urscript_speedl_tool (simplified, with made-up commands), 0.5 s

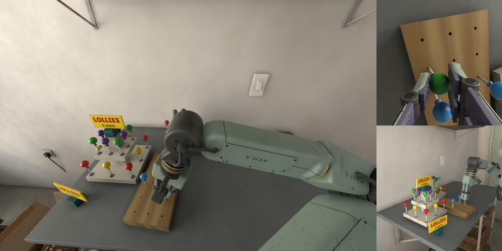R -73 378 217, -27 96 9, -91 -29 30, 22. Base. Camera 471, 0 54 84, 100 0 0

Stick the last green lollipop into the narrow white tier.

speedl(in_tool([-0.009, 0.049, -0.160, 0.00, 0.00, 0.01]), a=5)
rq_move(216)
set_base([0.000, 0.000, 0.000])
